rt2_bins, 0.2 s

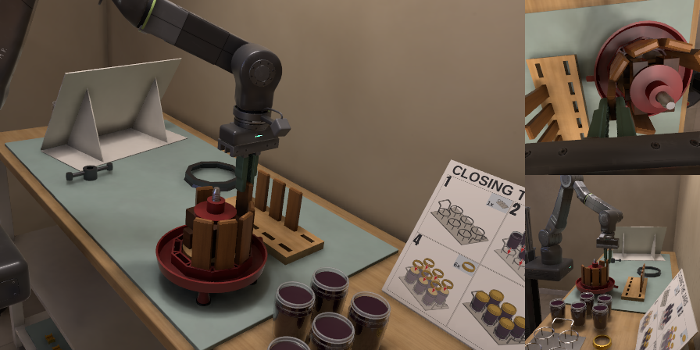R 527 -288 198, -1 0 -100, -100 1 1, 9. Base. Camera -44 -929 600, 63 66 -40, 75 -66 10

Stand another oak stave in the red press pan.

0 128 129 126 127 128 130 255 128 128 128
